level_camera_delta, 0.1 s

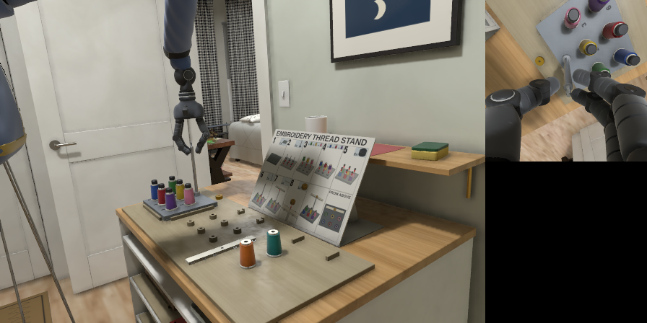R -203 206 1239, -1 100 -1, -100 -1 5, 16, tips 0 -20 177, 15 18 178, -15 19 178. Camera 422, -2 21 98, 100 8 0

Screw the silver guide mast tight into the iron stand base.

R496500501500447500499t500500500i500500500m500500500
